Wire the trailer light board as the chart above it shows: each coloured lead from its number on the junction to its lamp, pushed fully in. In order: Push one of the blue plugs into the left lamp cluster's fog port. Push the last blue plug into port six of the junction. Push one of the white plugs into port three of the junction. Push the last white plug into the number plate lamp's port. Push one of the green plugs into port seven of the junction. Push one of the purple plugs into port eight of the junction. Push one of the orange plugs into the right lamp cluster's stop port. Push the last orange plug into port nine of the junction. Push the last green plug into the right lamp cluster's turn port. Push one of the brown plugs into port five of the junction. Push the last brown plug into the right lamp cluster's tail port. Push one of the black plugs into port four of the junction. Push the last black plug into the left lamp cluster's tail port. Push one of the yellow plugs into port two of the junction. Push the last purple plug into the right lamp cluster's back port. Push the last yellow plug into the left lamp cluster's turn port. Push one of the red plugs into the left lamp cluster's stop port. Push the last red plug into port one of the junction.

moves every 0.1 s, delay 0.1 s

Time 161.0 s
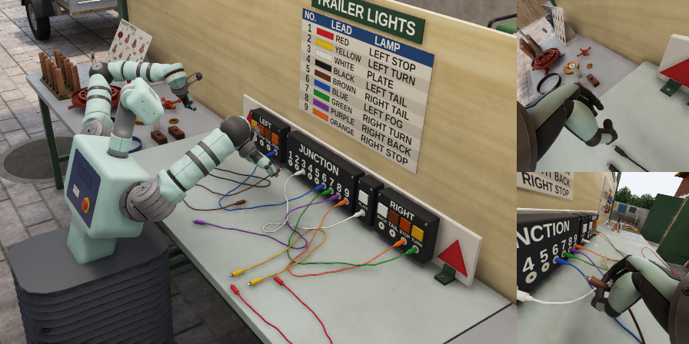C530 R518754687554583514542487410002t514529590i516548591m506538552e483687638 L438731775544590492538474411012t515478590i514443591m505463562e355692770

R539520494499492496500e517524493
R531521500499495497500t502518490e514525499
R523519505500496497500
R517515508500497498500
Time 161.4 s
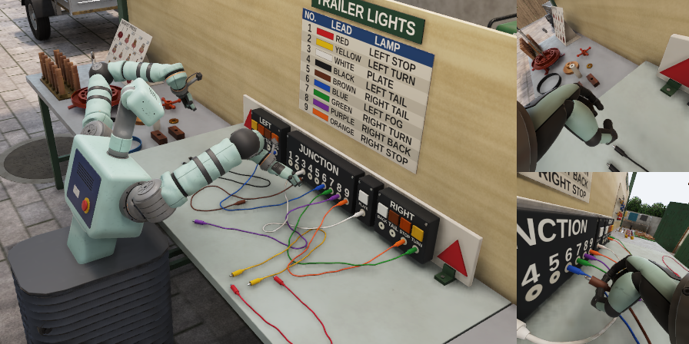C530 R535762685557581517551482416001t515529590i515548591m506538552e489696634 L438731775544590492538474411012t515478590i514443591m505463562e354692770

R514511508
R512508508500499499500
R509504506
R507501504
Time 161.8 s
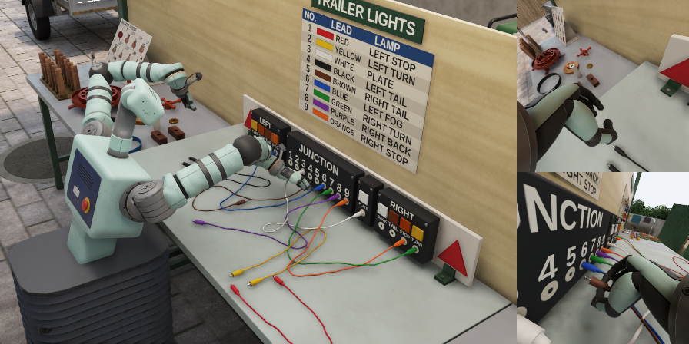C530 R542767689558580518553481417001t514529590i515548591m506538552e490702637 L438731775544590492538474411012t515478590i514443591m505463562e354692770

R505500502t502514493i503486491
R502499501t501509496i502490494m500500499
Rt501508497i502491496
R500498499i502491495
